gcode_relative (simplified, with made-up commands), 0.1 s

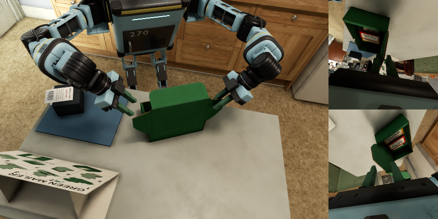R 618 -174 1126, 14 58 -80, -93 35 9, 40. L 642 129 1078, -1 -66 -75, 100 1 -2, 16. Base. Camera 1065 -202 1714, -56 18 -81, 26 97 3

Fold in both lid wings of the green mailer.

T1 G91 G1 X4.8 Y-2.8 Z-6.6 A-0.6 B-0.6 C4.7 S39.7
T2 G91 G1 X-0.6 Y4.7 Z-2.3 A1.3 B0.4 C0.1 S16.4
